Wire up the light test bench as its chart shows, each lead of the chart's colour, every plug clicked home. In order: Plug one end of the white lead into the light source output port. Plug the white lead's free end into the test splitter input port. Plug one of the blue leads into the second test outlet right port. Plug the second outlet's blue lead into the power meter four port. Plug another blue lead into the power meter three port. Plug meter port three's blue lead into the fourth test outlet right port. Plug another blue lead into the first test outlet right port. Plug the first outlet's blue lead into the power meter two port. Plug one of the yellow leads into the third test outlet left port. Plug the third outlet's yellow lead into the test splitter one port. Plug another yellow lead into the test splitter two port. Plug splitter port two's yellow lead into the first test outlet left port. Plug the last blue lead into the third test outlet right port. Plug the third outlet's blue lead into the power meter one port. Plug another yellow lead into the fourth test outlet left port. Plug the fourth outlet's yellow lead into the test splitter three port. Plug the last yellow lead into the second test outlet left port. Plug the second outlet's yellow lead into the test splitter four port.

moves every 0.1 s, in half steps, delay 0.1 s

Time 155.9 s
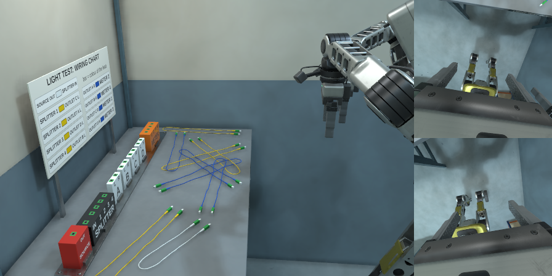C524 R608612547500600500524500597110e665549589 L579598488500600500523500597110e584555417

hold
R500494500 L500494500
R500480500e500482500 L500480500e500482500
R500466500e500464500 L500466500e500464500
R500460500e500456500 L500460500e498456499
R500468500e499464502 L500468500e498464499
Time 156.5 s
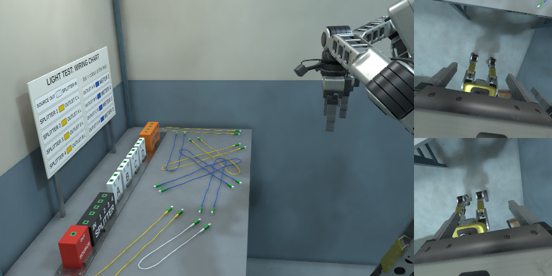C524 R607606547500600500524500597110e665545589 L579593488500600500523500597110e584551417

R500482500e499478502 L500482500e498480499
hold
hold
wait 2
B501500500
B507500497
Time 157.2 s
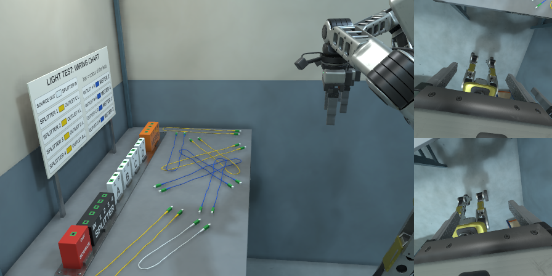C524 R608603547500600500524500597110e665540589 L579590488500600500523500597110e584547417

B518500493
B530500489
B541499486
B550499483
B557499480
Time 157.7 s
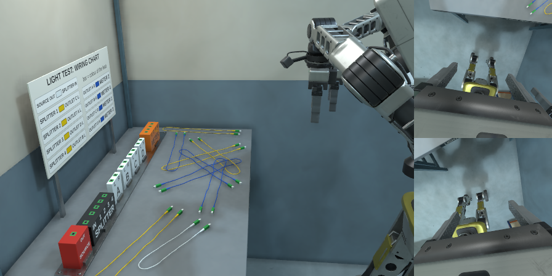C524 R598603551500600500526500596110e657540592 L568589493500600500526500596110e571547422

B562499478
B565499477
B567499476
B566498476
B564498477
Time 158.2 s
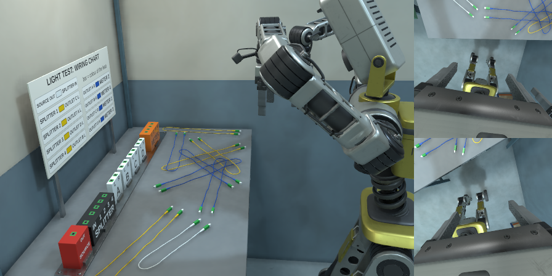C524 R572603565500600500534500594110e634540602 L537590510500600500534500594110e534547439

R502500501 B559499479
B552499481
B544499484
B535500488
B524500492
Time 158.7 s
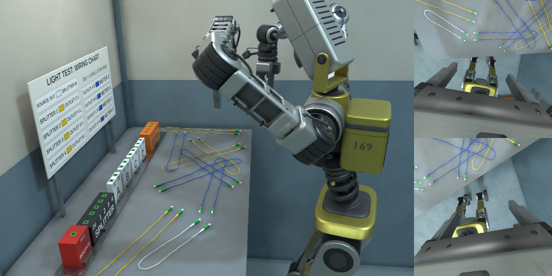C524 R549603581500600500541500591110e614540612 L510590528500600500541500591110e502547457

B513500495
R503498497 B504500501
B500500509
B500500519
B502500529
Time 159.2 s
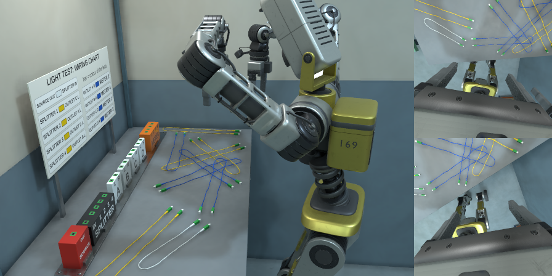C524 R544603584500600500542500591110e608540615 L504590532500600500542500591110e496547461

B504500539
R498500499 L498500499 B504500547
L499500497 B505500555
B505500563
R498500499 B506501569
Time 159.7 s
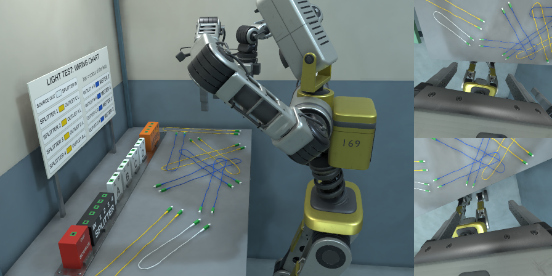C524 R531603577500600500528500596110e590540617 L500590519500600500527500596110e503547448

B506501574
B506500577
B506500580
B506501581
B506501581
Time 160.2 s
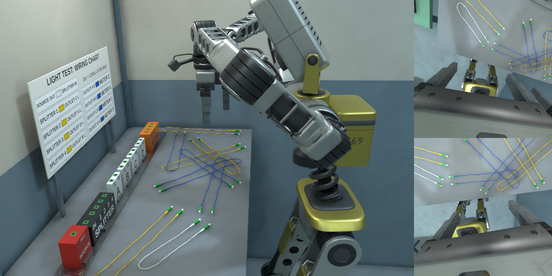C524 R512603560500600500500500600110e557540615 L498590496500600500500500600110e520547428

B506500580
B506500578
B506500574
B505501568
B504501562
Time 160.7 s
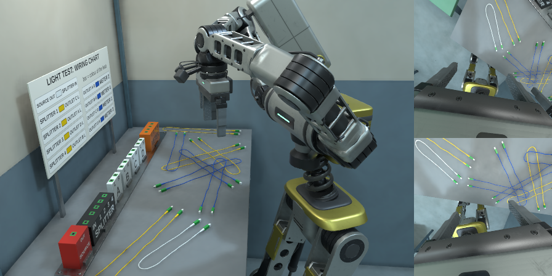C524 R497603537500600500471500596110e525540603 L503590471500600500470500596110e544547413

B504500555
B504500548
B503500539
B502500529
R502500501 B501500519
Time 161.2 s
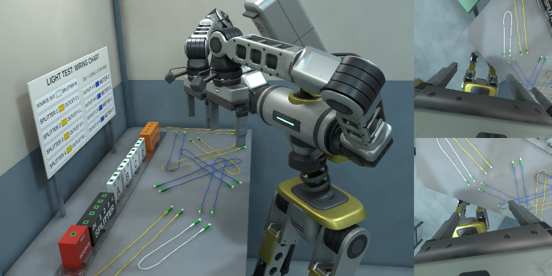C524 R492603519500600500452500588110e506540589 L510590456500600500452500588110e562547407

R501500503 B501500509
L499500502
R499500502
L499500502
hold
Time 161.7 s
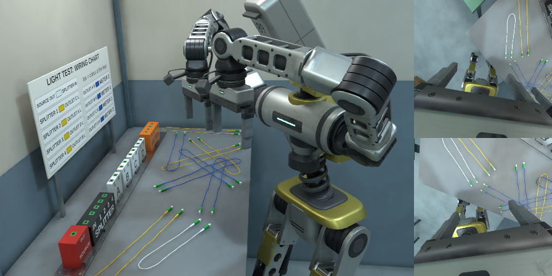C524 R491603516500600500449500586110e503540587 L511590454500600500449500586110e565547407

hold
R499504502493502497460 L513500499
R498508504483506493460 L529500497499500502500
R497514507470512489460 L555498498500500504500
R497520512461514485460 L580498497500500504500
